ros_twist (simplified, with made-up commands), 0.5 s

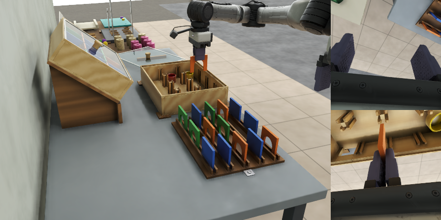R 277 -560 948, 0 0 -100, -25 -97 0, 5. L 436 107 1082, 0 0 -100, 0 -100 0, 94. Base. Camera 1001 388 1330, -45 -76 -46, -85 52 -2

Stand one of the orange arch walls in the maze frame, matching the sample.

right_twist: {linear: {x: -0.004, y: 0.001, z: -0.035}, angular: {x: 0.01, y: 0.00, z: 0.00}}
right_gripper: {position: 0.000}
left_twist: {linear: {x: 0.000, y: 0.000, z: 0.000}, angular: {x: 0.00, y: 0.00, z: 0.00}}
left_gripper: {position: 0.094}
cmd_vel: {linear: {x: 0.000, y: 0.000}, angular: {z: 0.000}}
